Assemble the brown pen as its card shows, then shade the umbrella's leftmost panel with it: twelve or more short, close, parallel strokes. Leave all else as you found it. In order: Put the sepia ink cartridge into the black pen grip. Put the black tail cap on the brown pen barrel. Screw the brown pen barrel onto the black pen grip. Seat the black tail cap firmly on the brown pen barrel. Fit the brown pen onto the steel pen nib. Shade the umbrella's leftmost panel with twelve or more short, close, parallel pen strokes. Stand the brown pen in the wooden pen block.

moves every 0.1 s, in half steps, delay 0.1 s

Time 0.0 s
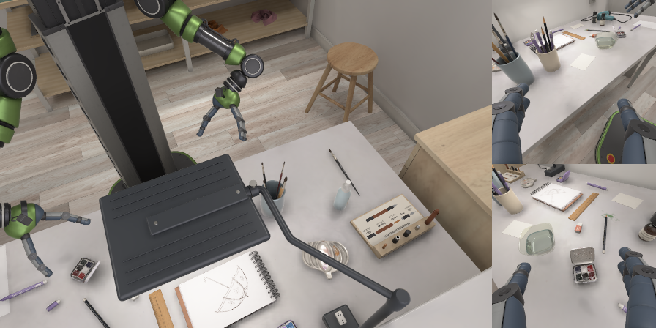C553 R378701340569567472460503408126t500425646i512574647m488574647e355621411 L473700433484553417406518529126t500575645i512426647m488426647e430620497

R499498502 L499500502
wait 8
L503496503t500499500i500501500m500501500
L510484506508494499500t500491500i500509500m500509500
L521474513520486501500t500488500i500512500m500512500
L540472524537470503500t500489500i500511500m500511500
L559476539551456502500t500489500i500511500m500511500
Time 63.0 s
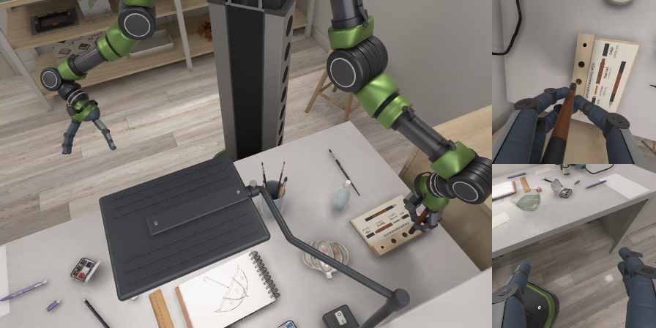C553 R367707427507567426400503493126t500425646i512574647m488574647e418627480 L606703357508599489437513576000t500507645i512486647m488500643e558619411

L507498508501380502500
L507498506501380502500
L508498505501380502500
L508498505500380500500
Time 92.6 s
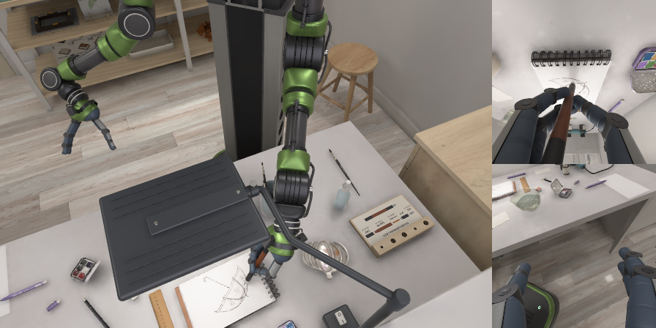C553 R367707427507567426400503493126t500425646i512574647m488574647e418627480 L500708327453585476536493407000t500505644i512485647m488500644e531627435

L511498513502502499500
L508494510t500492496i500510496m500501499
L499492503t500490495m500502499
L492490497500500500500t500493497i500509497m500500501
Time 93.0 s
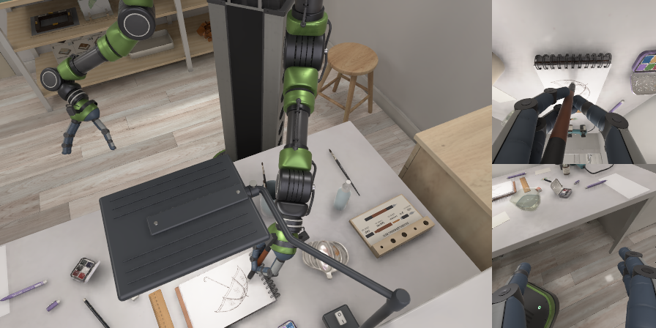C553 R367707427507567426400503493126t500425646i512574647m488574647e418627480 L501708328453585476535493406000t500505645i512485647m488499644e531627437

L486494492
L484500493
L492508497m500501499
L503510503
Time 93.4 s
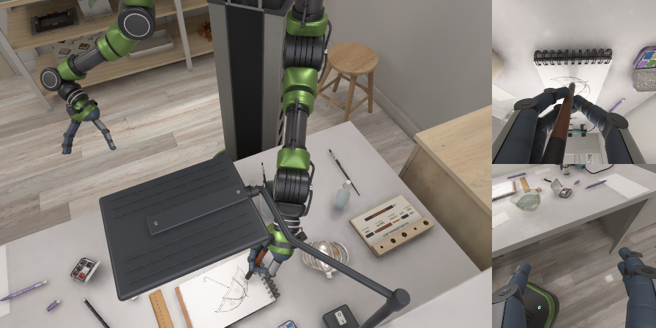C553 R367707427507567426400503493126t500425646i512574647m488574647e418627480 L499708327453585477535493406000t500506645i512485647m488499645e531627435

L512508510t500492496i500510496
L518504514
L516498513t500490495i500511496m500502499
L510494509t500489495i500512496m500503499
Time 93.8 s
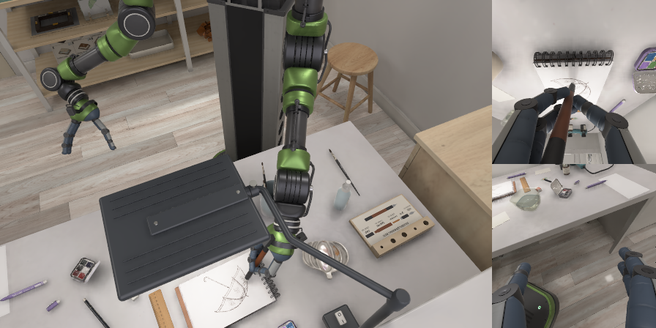C553 R367707427507567426400503493126t500425646i512574647m488574647e418627480 L500708328453585476535493407000t500505645i512486647m488500644e531627437

L501492502
L492490495t500493497i500509497m500501500
L484494491
L481500490
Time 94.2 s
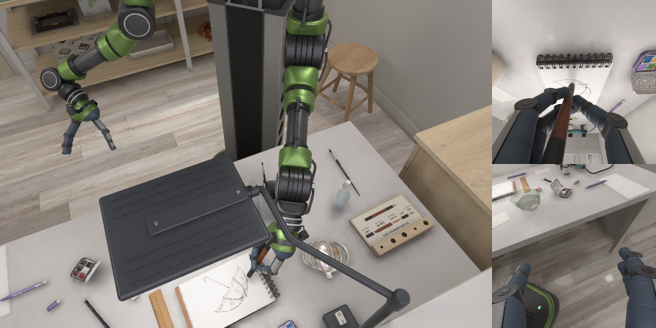C553 R367707427507567426400503493126t500425646i512574647m488574647e418627480 L500707328453585476535493407000t500505645i512485647m488500644e531627436

L490506497m500501500
L503510503
L513508512
L519504516
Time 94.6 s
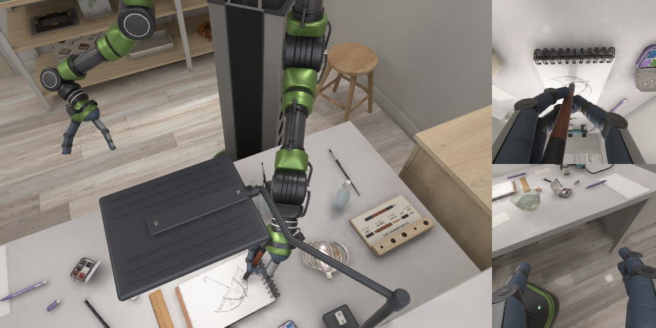C553 R367707427507567426400503493126t500425646i512574647m488574647e418627480 L499708327453585476535493407000t500505645i512485647m488499644e531627436

L518498514t500491496i500510497m500502499
L512494510t500490495i500511496m500503498
L501492502t500489494i500512495
L490490495t500493496i500509496m500501499
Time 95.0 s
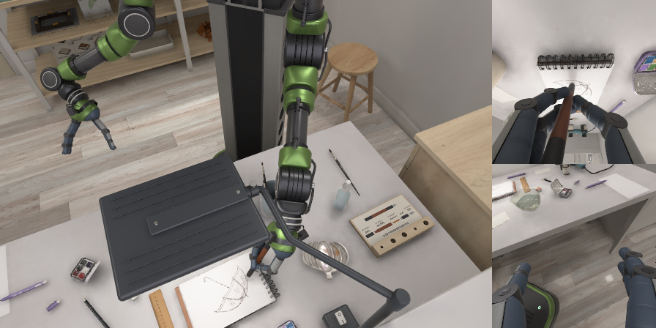C553 R367707427507567426400503493126t500425646i512574647m488574647e418627480 L501708329453585476535493407000t500505645i512485647m488500644e531627438

L483494489i500509497
L481500490t500493497
L490506495
L502510506
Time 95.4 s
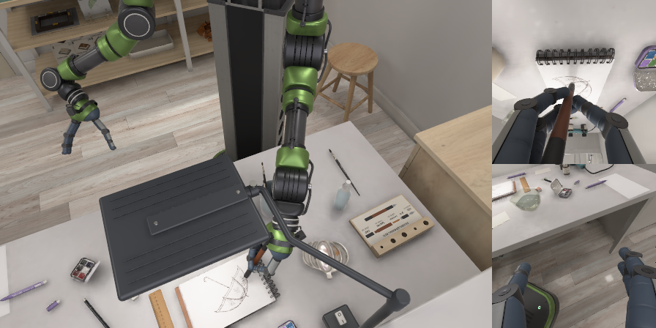C553 R367707427507567426400503493126t500425646i512574647m488574647e418627480 L498708328453585476535493407000t500505645i512485647m488500644e531627436

L515508511
L522504517
L519498516t500492496i500510496
L513494512t500491495i500511496m500502499
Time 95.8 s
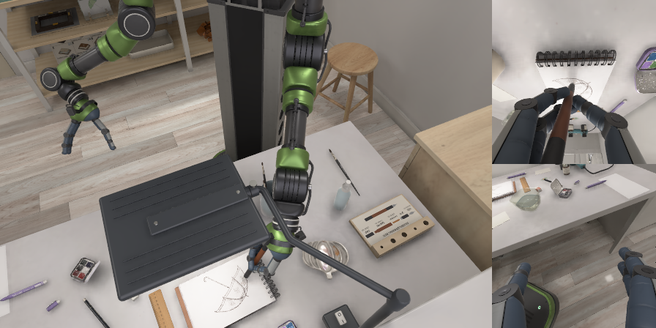C553 R367707427507567426400503493126t500425646i512574647m488574647e418627480 L500708329453585476535493407000t500505645i512485647m488500644e531627438

L501492502t500490495i500512496m500503499
L489490494t500493497i500509497m500501500
L480494486
L478500487
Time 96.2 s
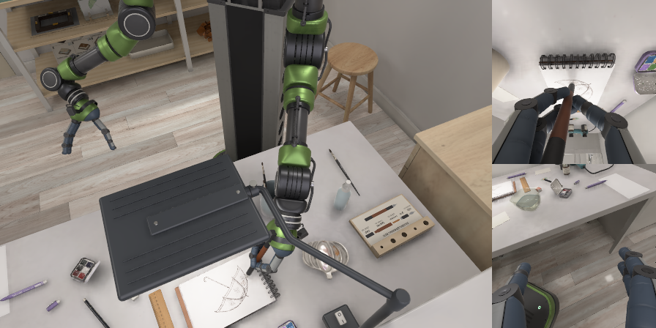C553 R367707427507567426400503493126t500425646i512574647m488574647e418627480 L499707329453585476535493407000t500505645i512485647m488499644e531627437

L489506494
L504510505
L516508513
L522504519
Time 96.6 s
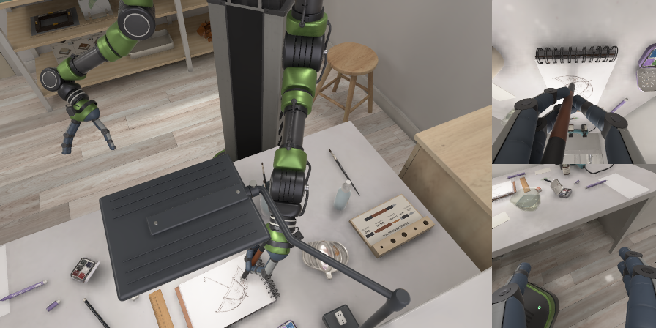C553 R367707427507567426400503493126t500425646i512574647m488574647e418627480 L498708328453585476535493407000t500505645i512485647m488499644e531627436

L520498518t500491496i500510496m500502499
L515494511t500490495i500511496m500503499
L501492502t500489494i500512495m500504498
L489490494t500493497i500509497m500501500
